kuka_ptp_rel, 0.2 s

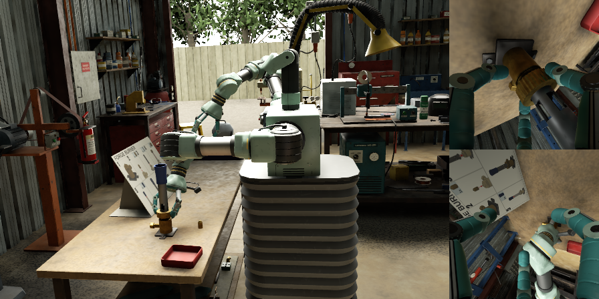R joints -15 125 34 138 -99 61 101, 412 -249 326, 52 17 -84, -62 75 -23, 81, tips 0 -49 147, 42 24 147, -42 24 147. L joints 90 -4 -110 83 -146 129 173, 493 28 73, 18 54 -82, -69 66 29, 58, tips 0 40 146, 27 -16 145, -36 -19 147. Torso joints 407. Base. Camera 22 1475 653, 16 -96 -22, -99 -15 -5

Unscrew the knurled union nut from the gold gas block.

R: GRIP(81.6)
L: GRIP(26.1)
L: SET_thumb({thumb_x 0.0, thumb_y -11.7, thumb_z -3.5})
L: SET_index({index_x -14.0, index_y 7.9, index_z -6.1})
L: SET_middle({middle_x 15.4, middle_y 8.1, middle_z -6.5})
